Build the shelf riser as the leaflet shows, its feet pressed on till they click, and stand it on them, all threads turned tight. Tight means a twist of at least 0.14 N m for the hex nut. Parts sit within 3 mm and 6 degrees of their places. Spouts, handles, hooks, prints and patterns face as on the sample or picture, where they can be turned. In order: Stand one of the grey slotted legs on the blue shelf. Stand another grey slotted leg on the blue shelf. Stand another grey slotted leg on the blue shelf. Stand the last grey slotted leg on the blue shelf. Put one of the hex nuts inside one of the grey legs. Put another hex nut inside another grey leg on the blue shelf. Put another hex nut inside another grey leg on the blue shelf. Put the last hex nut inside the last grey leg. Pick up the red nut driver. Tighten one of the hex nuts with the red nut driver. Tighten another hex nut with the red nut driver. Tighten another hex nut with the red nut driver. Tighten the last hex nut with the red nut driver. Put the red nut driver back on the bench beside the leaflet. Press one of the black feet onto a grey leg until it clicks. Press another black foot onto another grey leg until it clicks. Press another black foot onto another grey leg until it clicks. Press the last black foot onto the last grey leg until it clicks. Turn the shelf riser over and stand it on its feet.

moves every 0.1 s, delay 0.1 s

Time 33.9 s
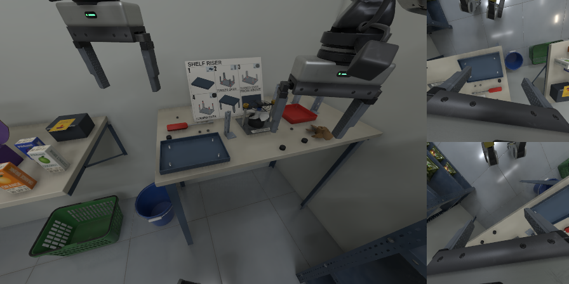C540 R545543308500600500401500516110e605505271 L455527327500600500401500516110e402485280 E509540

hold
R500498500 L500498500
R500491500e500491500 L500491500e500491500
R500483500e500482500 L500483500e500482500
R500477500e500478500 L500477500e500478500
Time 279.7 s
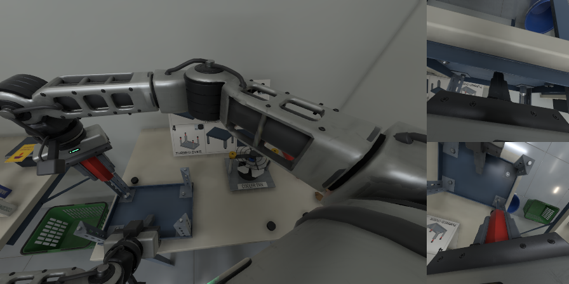C546 R426583302500600500407500463029e498530311 L450622286495570572400500493000e386559237 E474546

R500500500500551499500
R500500500500551499500
R500500500500551500500
R500500500500552500500
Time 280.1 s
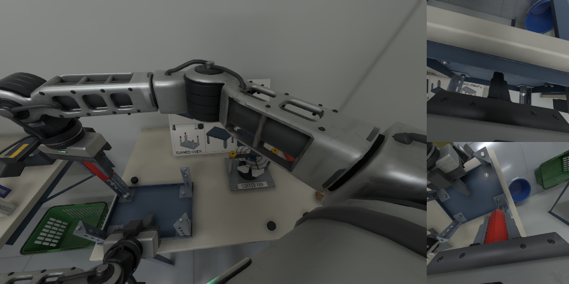C546 R426582302500600500405500531029e498530311 L451621286495570572400500493000e386559237 E474546

R500500500500552500500
R500500500500551500500
R500500500499551500500
R500500500499552500500
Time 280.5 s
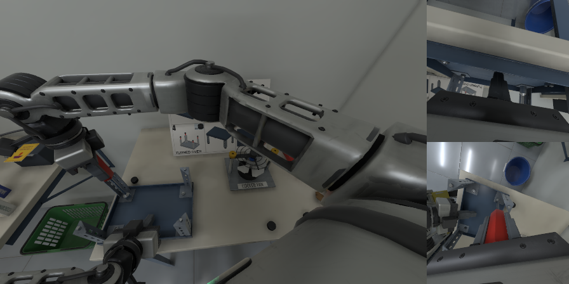C546 R426582302499600500463499593029e498530311 L450621286495570572400500493000e386559237 E474546

R500500500499552499500
R500500500500551499500e499505498
R500500500500551500500
R501500500499551500500
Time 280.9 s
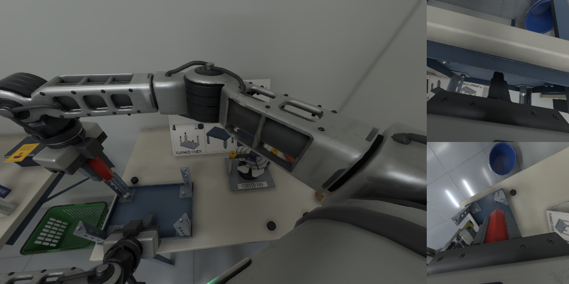C546 R426583302500600501540499592029e497532311 L450622286495570572400500493000e386559237 E474546

R500500500499551500500
R500500500499552500500
R500500499500552500500
R500500499499551500500
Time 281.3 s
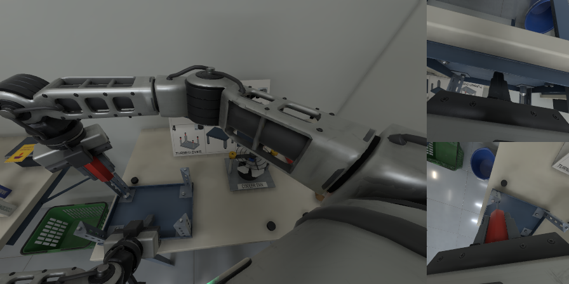C546 R426583302500600501593500536029e498533311 L450622286495570572400500493000e386559237 E474546

R500500500499551500500
R500500500499552500500
R500500500499552500500
R500500500499551500500
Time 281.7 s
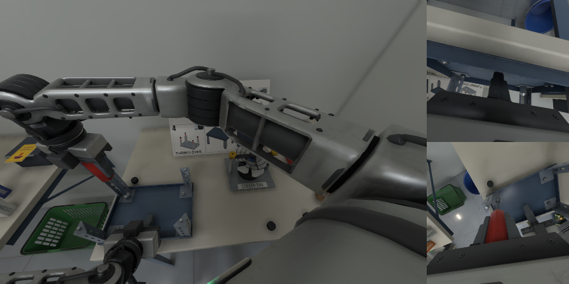C546 R426583302500600501591501459029e498533311 L450622286495570572400500493000e386559237 E474546

R500500500499550500500
R499500500499543500500
R499500500500532500500
R500500499500518500500
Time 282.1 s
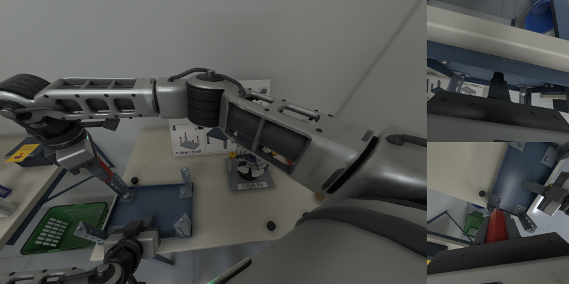C546 R426583302500600500549500413029e497534310 L450622286495570572400500493000e386559237 E474546

R500500500
hold
hold
R500500500499500500517
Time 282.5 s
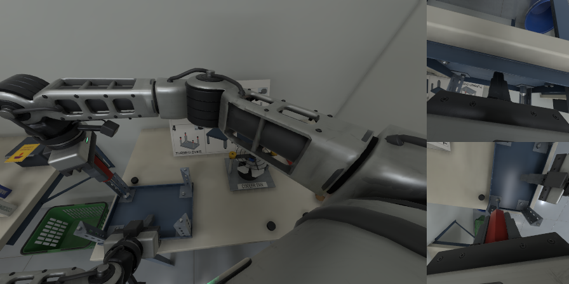C546 R426583302500600500544500410029e497534311 L450622286495570572400500493000e386559237 E474546

hold
hold
hold
R500501501500498500500
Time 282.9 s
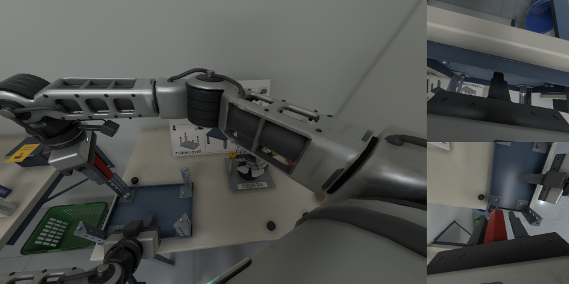C546 R426583302500600500544500410046e497534311 L450622286495570572400500493000e386559237 E474546

R500501501500485500500
R500500500500470500500
R499500500501458500500
R499500500501452500500
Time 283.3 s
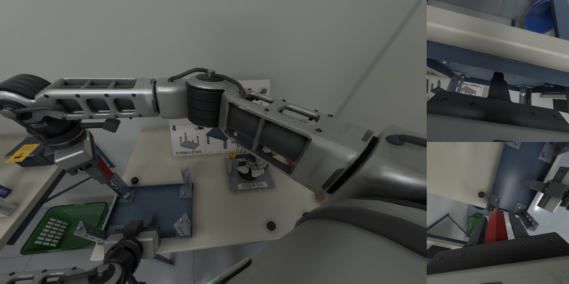C546 R426583302500600500576500435046e497533311 L450622286495570572400500493000e386559237 E474546

R499500500500449500500
R500500501500448500500
R500500500500449500500
R500500500500449500500
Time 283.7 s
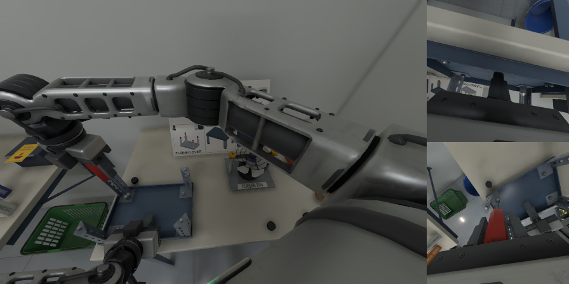C546 R426583302500600500600500498046e497532311 L450622286495570572400500493000e386559237 E474546

R500500500500448500500
R500500501500449500500
R500500501500449500500
R499501500500448500500
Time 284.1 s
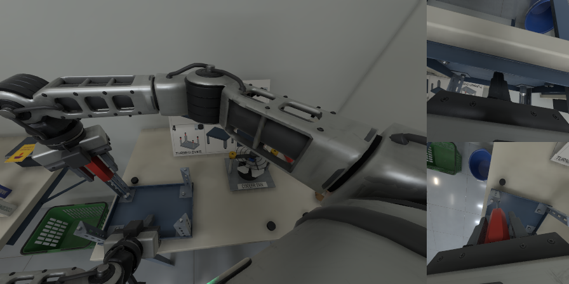C546 R426583302500600500572500569046e498531311 L450622286495570572400500493000e386559237 E474546

R499501500500448500500
R500500500500449500500
R500500500500449500500
R500500501500449500500
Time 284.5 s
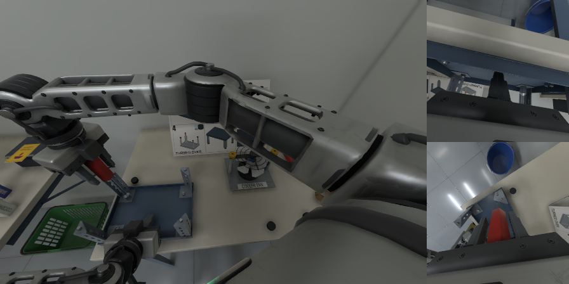C546 R426583302500600500502500600046e497531311 L450622286495570572400500493000e386559237 E474546

R499500501500449500500
R500500500500448500500
R500500500500448500500e501504500
R500500500500449500500
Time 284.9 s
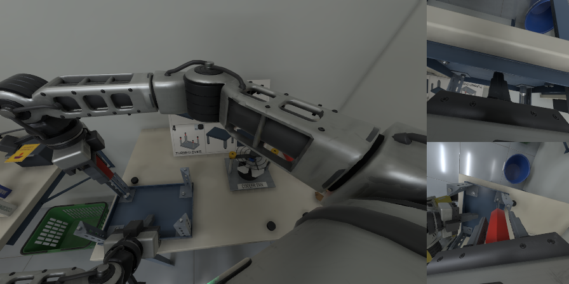C546 R426583302500600500423500564046e497531311 L450622286495570572400500493000e386559237 E474546

R500501500500449500500
R499501500500448500500
R499500501500449500500
R500500500500449500500
